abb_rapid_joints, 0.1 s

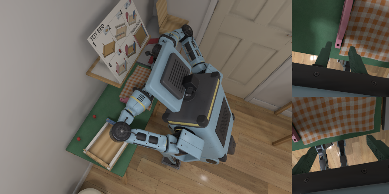R joints 152 44 -84 121 118 -100 81, 398 -169 966, 0 0 -100, 0 -100 0, 110. L joints 142 21 -85 124 96 -94 103, 399 41 892, 21 0 -98, 0 -100 0, 38. Torso joints 256. Base. Camera 207 596 1965, 15 -48 -86, -91 -40 6
T_ROB_R: MoveAbsJ [151.7,43.8,-84.2,121.0,118.3,-99.9,80.7], vmax, fine, tool0;
T_ROB_R: g_MoveTo 110.0;
T_ROB_L: MoveAbsJ [142.0,21.4,-84.9,123.8,96.4,-93.6,103.0], vmax, fine, tool0;
T_ROB_L: g_MoveTo 38.2;
Set_torso [255.9];
Set_base [0.0,0.0,0.0];

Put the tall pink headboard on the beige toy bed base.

T_ROB_L: MoveAbsJ [141.6,21.7,-85.1,123.2,95.7,-93.4,102.0], vmax, fine, tool0;
T_ROB_L: g_MoveTo 38.8;
Set_base [-0.1,-0.1,0.0];
